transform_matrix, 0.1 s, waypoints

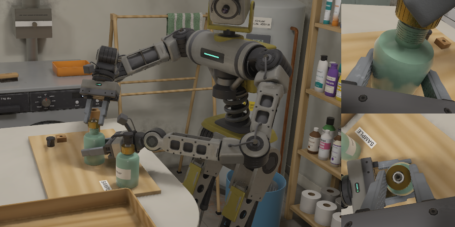R 557 -9 145, 44 38 -81, 65 -76 0, 35. L 566 -18 56, 64 -72 -26, -75 -66 0, 63. Base. Camera 1234 1238 653, -58 -75 -32, -80 60 4
right matrix: 0.618 0.651 0.440 0.557 0.529 -0.759 0.380 -0.009 0.581 -0.002 -0.814 0.145; gripper: 0.035
left matrix: 0.169 -0.748 0.641 0.566 -0.193 -0.663 -0.723 -0.018 0.966 -0.002 -0.257 0.056; gripper: 0.063
base: 0.000 0.000 0.000

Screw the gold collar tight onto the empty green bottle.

right matrix: 0.618 0.651 0.440 0.556 0.529 -0.759 0.380 -0.008 0.581 -0.002 -0.814 0.144; gripper: 0.024
left matrix: 0.174 -0.748 0.641 0.565 -0.200 -0.664 -0.721 -0.018 0.964 -0.003 -0.265 0.056; gripper: 0.053
